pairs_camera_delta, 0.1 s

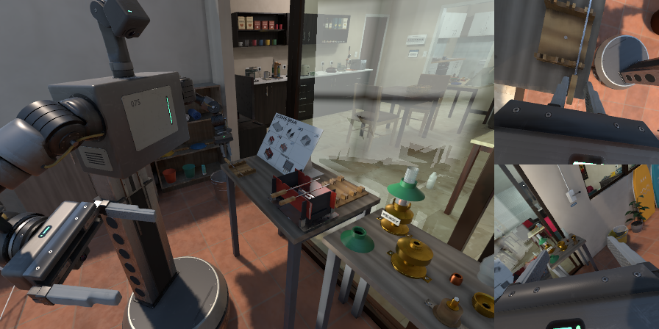R -162 120 316, 99 13 4, -5 63 -78, 110. L -122 -61 1369, 24 97 7, -88 25 -40, 30. Base. Camera 634, -4 -89 -45

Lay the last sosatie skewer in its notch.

R: position x=+0 y=+0 z=+0 | L: position x=+4 y=+29 z=+18 | base forward=+0 left=+0 turn_left=+0.0
